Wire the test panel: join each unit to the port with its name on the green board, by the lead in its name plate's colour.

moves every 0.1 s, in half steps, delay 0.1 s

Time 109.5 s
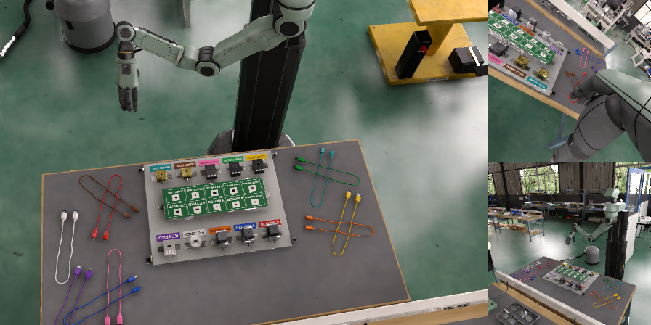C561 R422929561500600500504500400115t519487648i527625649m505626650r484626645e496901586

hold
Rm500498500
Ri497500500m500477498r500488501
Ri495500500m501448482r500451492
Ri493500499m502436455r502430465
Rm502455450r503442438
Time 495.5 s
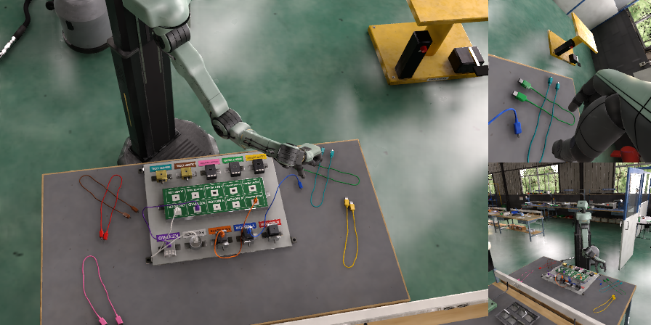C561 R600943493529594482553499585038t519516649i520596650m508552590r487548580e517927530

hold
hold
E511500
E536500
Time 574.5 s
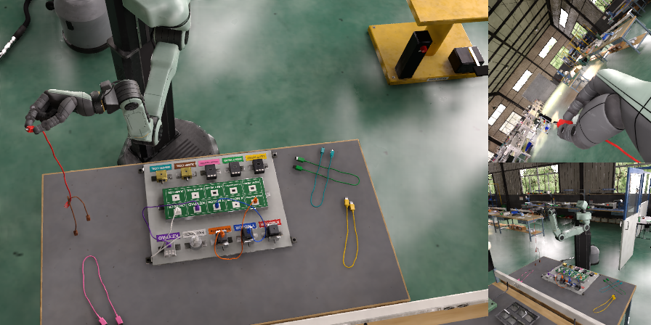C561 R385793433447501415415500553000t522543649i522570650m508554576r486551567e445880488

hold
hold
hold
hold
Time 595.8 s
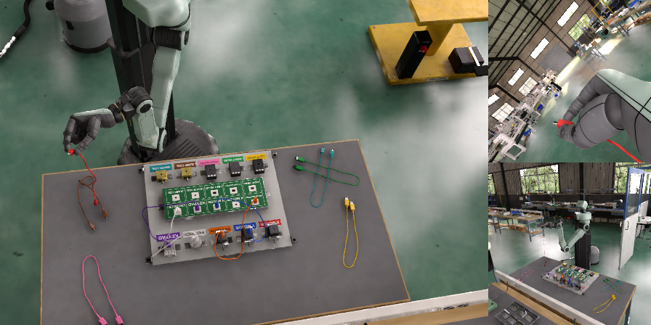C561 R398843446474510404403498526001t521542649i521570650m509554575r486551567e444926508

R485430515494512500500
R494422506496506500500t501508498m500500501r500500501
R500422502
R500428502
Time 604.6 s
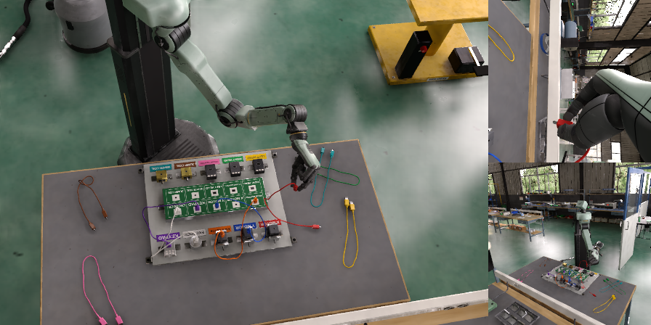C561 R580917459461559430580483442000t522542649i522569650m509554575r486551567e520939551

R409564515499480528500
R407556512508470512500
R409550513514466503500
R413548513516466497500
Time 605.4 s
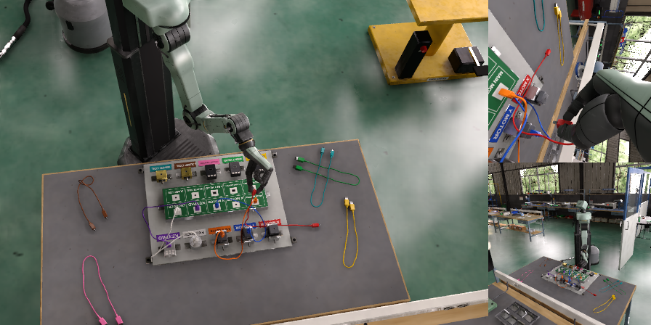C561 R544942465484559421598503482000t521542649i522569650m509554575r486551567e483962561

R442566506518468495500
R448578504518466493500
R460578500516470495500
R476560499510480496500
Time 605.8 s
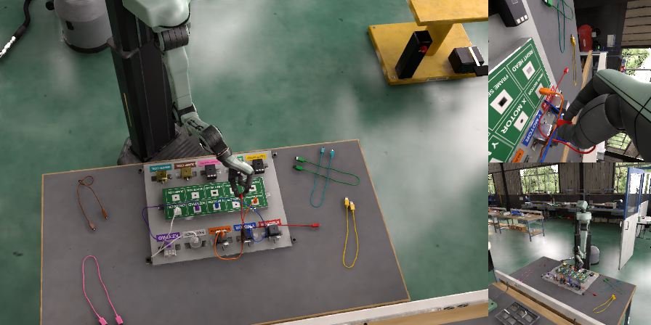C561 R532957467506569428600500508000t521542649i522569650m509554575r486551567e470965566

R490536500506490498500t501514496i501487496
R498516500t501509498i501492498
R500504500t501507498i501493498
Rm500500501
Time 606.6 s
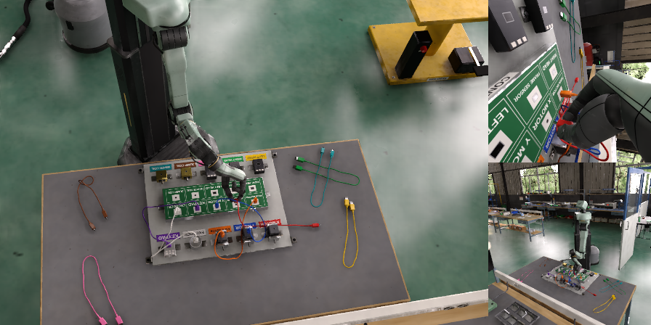C561 R529967467514572432598498518001t522542649i522570650m509554576r486551568e467965567

R502514500498500502500
R500508502
R500506502
R500506500
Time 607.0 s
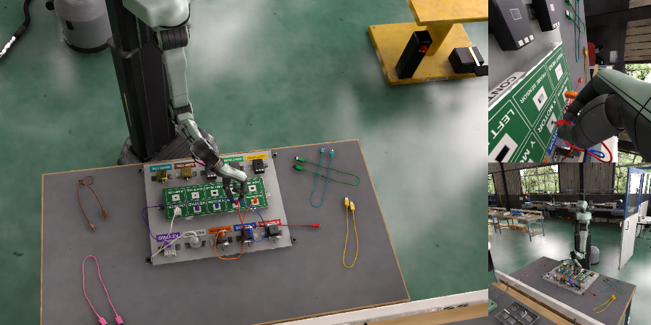C561 R530970467513572431598500518001t522542649i522570650m509554576r486551568e467966569

R500506498
R500504500
Rt501509497i501491497r500500499
Rt501511497i501489497
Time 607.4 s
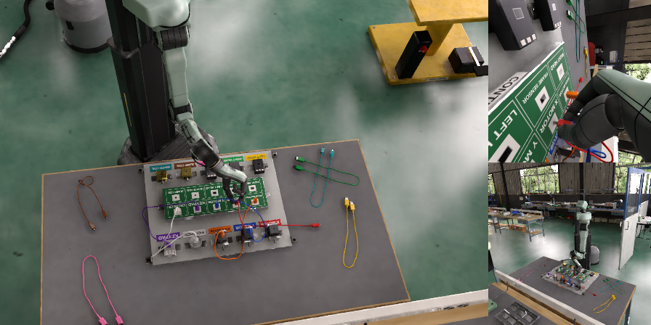C561 R530970467513571431598500518001t521542649i522570650m509554576r486551568e467966569

Rt502513496i502488496
Rt502514496i502486495m500500499
Rt502516495i503484494
Rt502517495i503483494
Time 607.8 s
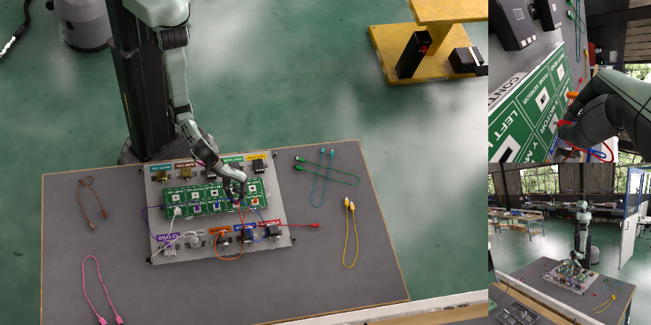C561 R530971468513571431598500518001t521542649i521570650m509554576r486551567e467966569

R498500502
R498500504
R498500504t502515496i502486495
R500502500t501509497i501490497
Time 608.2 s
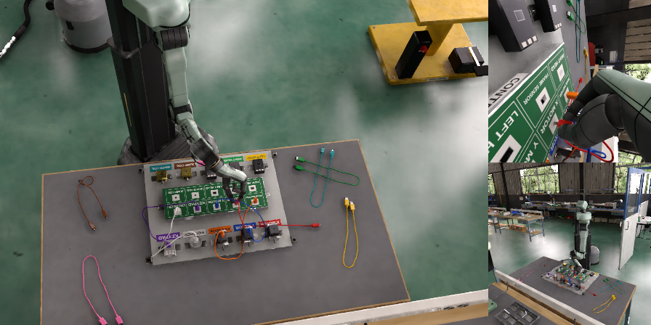C561 R530970468513571431598500518000t521542649i522570650m509554575r486551567e467966569

R502502496t501508498i501492498
R506502492t502509497i502491497
R506502492t502511497i502489496
Rt503512496i502488495
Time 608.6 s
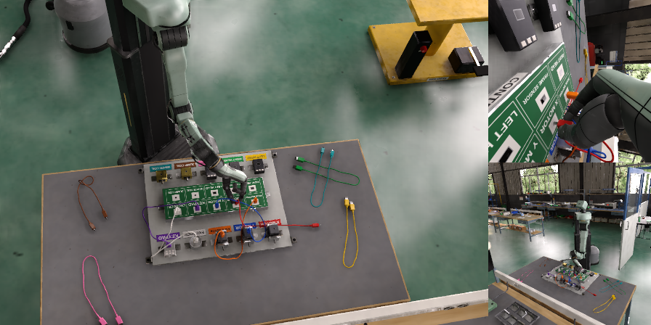C561 R530971467513571431598500518001t520542649i521570651m509554575r486551567e467966569

R500502500t502511497i501490497
R498502504t502513496i501488496
R498504506t502511497i501490497
R498504504t503512497i502488496
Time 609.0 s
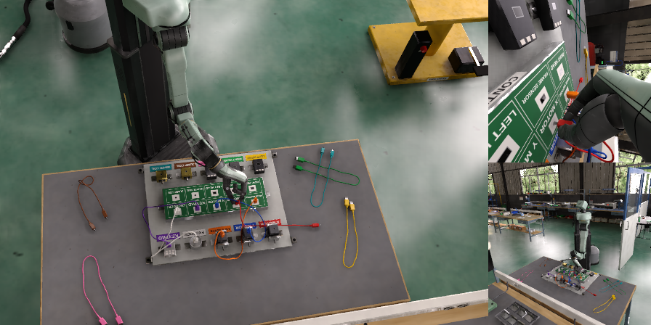C561 R530971467513572431598500518001t521542649i521570650m509554575r486551567e467966569

Rt503514496i502486495
Rt503515495i502484494
Rt503517495i503483494
Rt503517494
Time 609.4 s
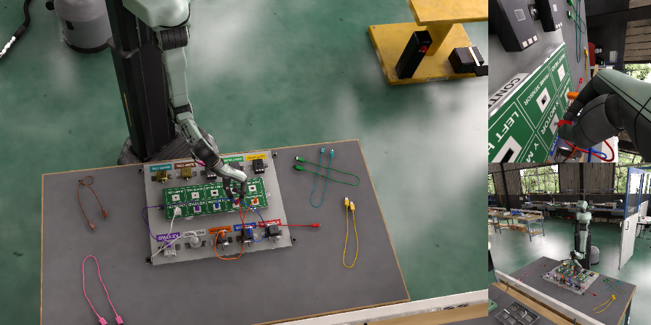C561 R530971468513571431598500518000t520542649i521570650m509554575r486551567e467966570

R500504500t503518494i503482493
R498506500
R498508498
R498510498t504517494
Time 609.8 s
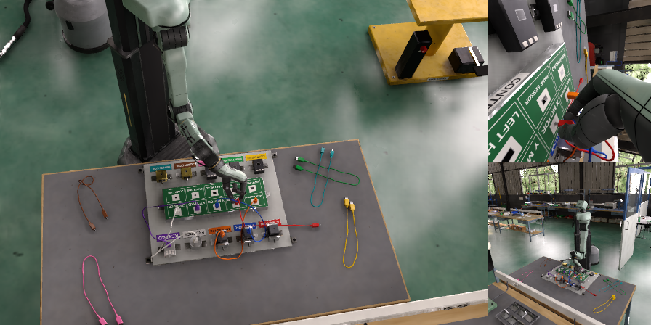C561 R530971468513571431598500518000t520543649i521570650m509554575r486551567e467966570

hold
hold
R500502500
R500498502
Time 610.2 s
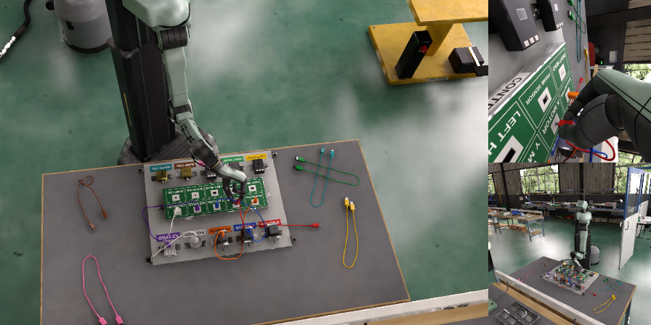C561 R530971468513571431598499518000t520543649i521570650m509554575r486551567e467966570

R500500504
hold
R500502500
R502502496
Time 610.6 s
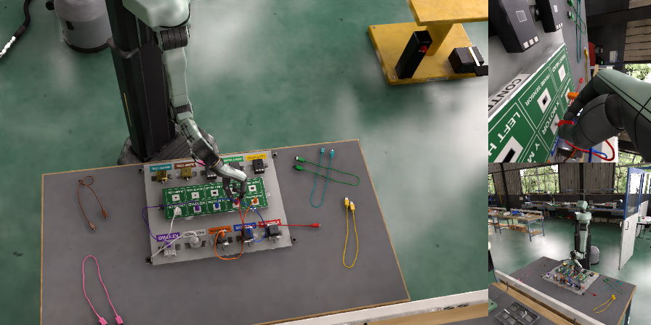C561 R530971468513571431598500518000t521543649i521570650m509554575r486551567e467966570

R504502494
R506502492
hold
R502504500
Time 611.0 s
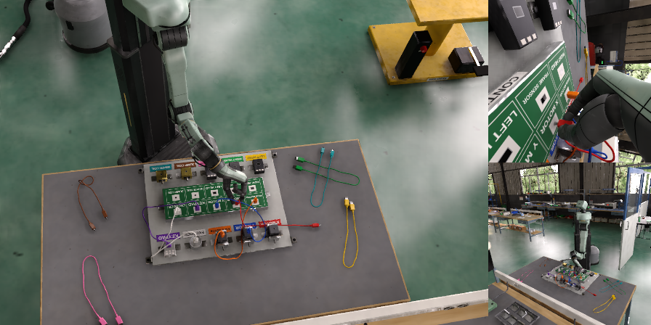C561 R531971467513571431598500518000t521542649i522569650m509554575r486551567e467966569

R500506504
R498506504
hold
R500504500
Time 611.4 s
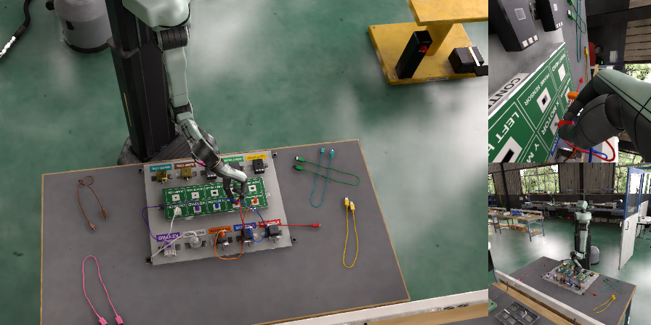C561 R530971468513571431598500518000t520542649i521570650m509554575r486551567e467966569

hold
hold
R498506500
R498510498
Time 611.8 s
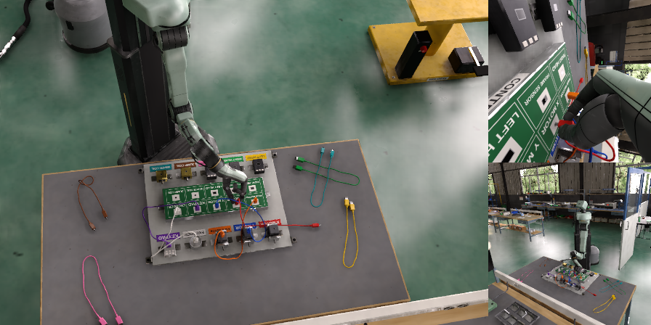C561 R530971468513571431598500518000t520543649i521570650m509554575r486551567e467966570

R498510498
R498510498t505518495
R498510498
hold
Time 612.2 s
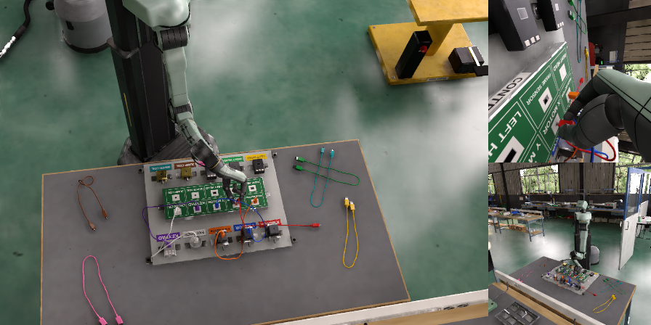C561 R530972468513571431598499518000t520543649i521570650m509554575r486551567e467966570

hold
hold
R500510496
R498510494
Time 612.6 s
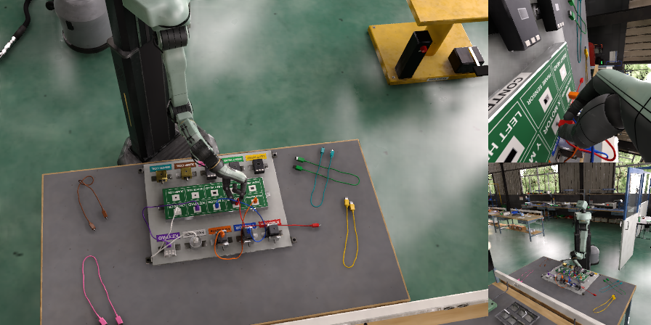C561 R530972468513571431598499518000t520543649i521570650m509554575r486551567e466966570

R496510496
R496512498
R498512500
R500512500
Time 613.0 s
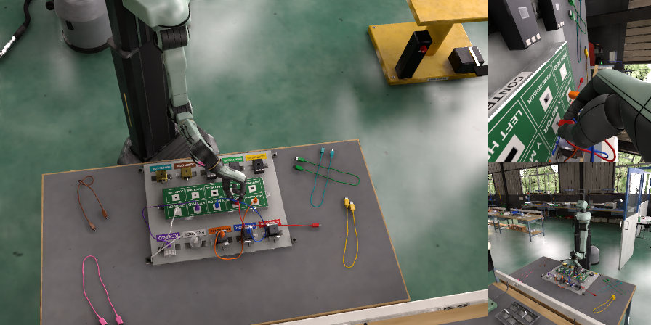C561 R530972468513571431598499518000t520543649i521570650m509554575r486551567e466966570

hold
R502512496
R500512496t506518494i503482494
R498512496
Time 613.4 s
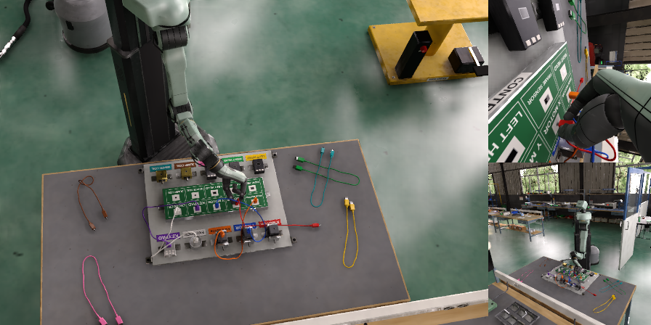C561 R530972468513571431598499518000t520543649i521570650m509554575r486551567e466966570

hold
hold
R498506496t503509497i501491497
R498500496502500500500t500499500i500499500
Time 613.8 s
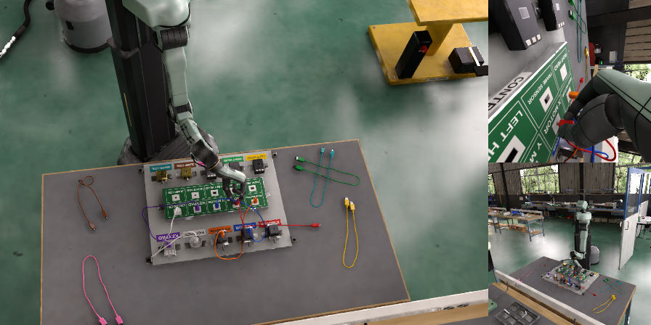C561 R530972468513571431598499518000t520543649i521570650m509554575r486551567e466966570

R498492494504500496500i500501500
R498482494508500494500
R500474494510500492500t500500499i500501500
R502474496508500492500t500499500
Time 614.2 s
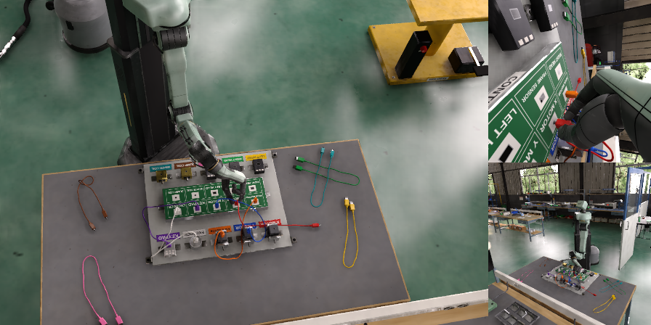C561 R530970467516574434598496518003t520541649i521572651m509554575r486551567e467966568

R500486498504500494500t500495500i499504500m500500501r500500501
R500496498502500498500m500500502r500498506
R500500500m499499508r500499506
Rt499499500m499499505r500499506
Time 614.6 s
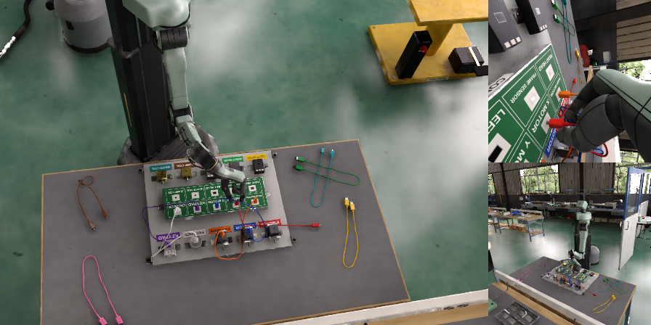C561 R530967466518575437598492518008t520537649i521575651m509554576r486551569e467965565

Rt499504500i500496500m499499511r500499507
Rt499506500i501493500
Rt500506500i501493500
Rt500506500i501493500
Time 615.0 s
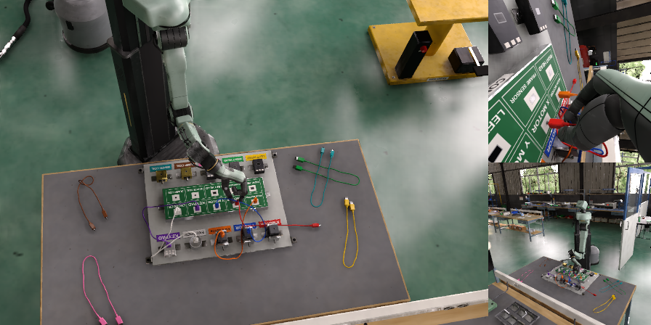C561 R530967466518575437598492518002t519541649i521572651m508552589r486549579e467965564

Rt500505500i501493500
Rt500501499i500497499
Rt501506498i501492497m500500499
Rt501507498m500500497r500500497
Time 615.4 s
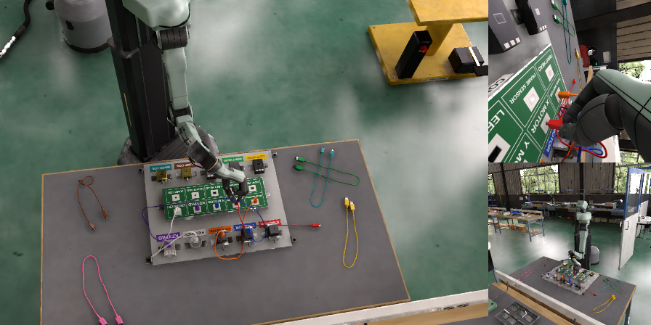C561 R530967467518575437598492518000t519543649i522567651m508552589r486549579e467965565

Rt501508498i501493498m500500496
Ri501493498r500500496
Ri501492498m500500497
hold
R500504500m501500500
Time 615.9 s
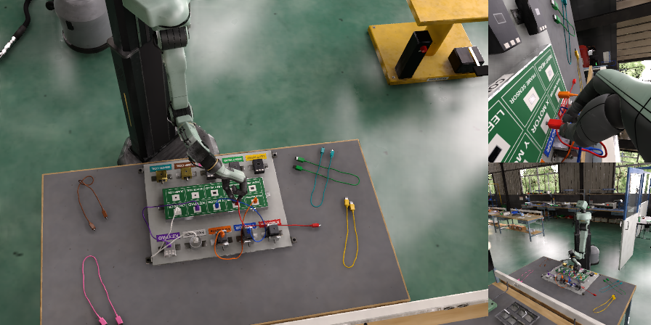C561 R530967467518575437598492518000t519545649i522566651m508552584r486549575e467965565

R500506500t501507498r500500501
R500510500m500500501
R498512500
R496516498
R496518498
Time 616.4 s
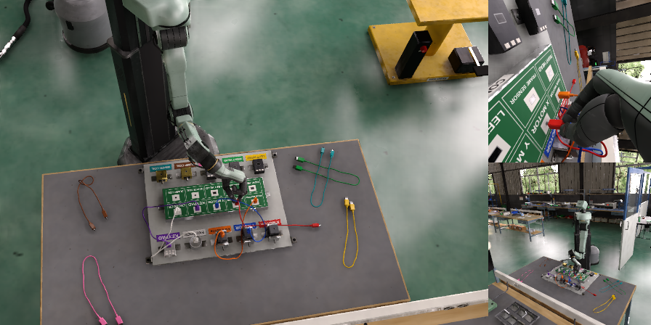C561 R530967467518575436598491518000t519545648i522566651m508552585r486549576e467965565

R496520498
R496524498
R496526496
R496528496
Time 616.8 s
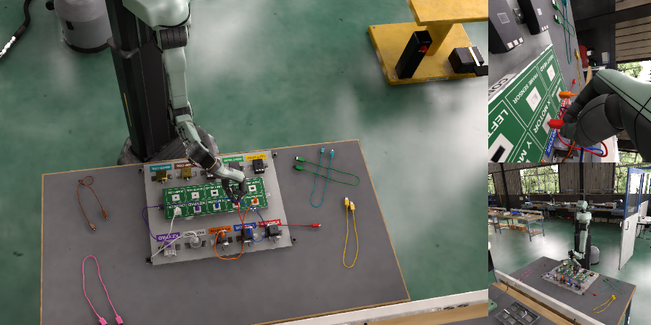C561 R530967467519574436598491518000t518546648i522567651m508552585r486549576e467965566

hold
hold
hold
R498512494t502504499i502492497m500500501r500500501
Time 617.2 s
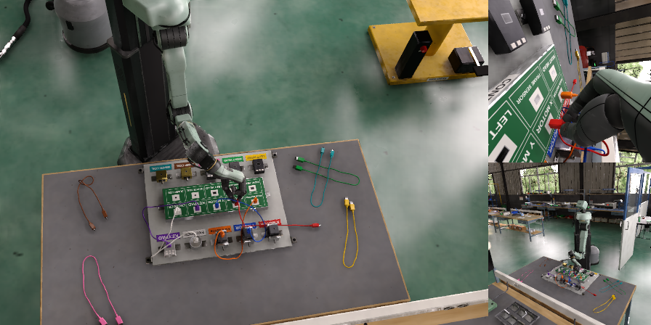C561 R530968467519574436598491519000t518547648i522568651m508552585r486549576e467965566

R496504494t501496500i500501499m500500503r500500502
R498502494t501488500i499510499m500500504r500500503
Rt501485500i499512499r500500503
Ri498512499m500500502
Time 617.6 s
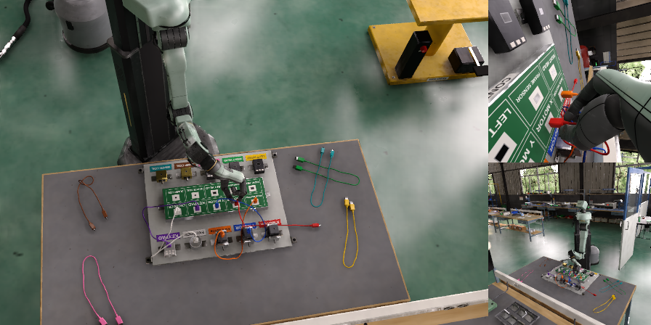C561 R529969467518575437598492518004t519540648i521573650m508552588r486549578e467965566

Ri499506500
hold
R500500500t500500501i500500501
Rt500502501i500499500
R498494508t500501500
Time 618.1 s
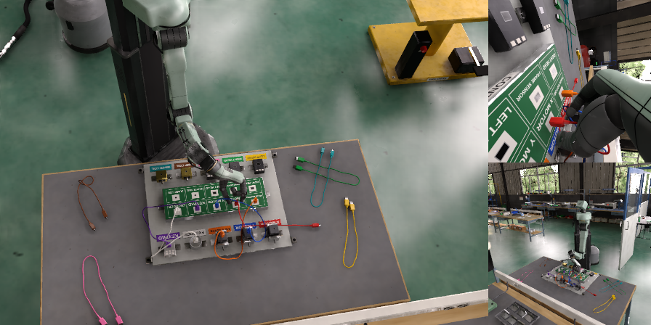C561 R529969466518575437598492518016t520531648i520582650m508552590r486549579e467965565

R497486518t500509498i501490498m500500498r500500499
R497474530t500501500i500499500m500501500r500499500
R499460534502502498500t500504499i500496499
R509440524510510492500t501512497i502489497m500500497r500500497
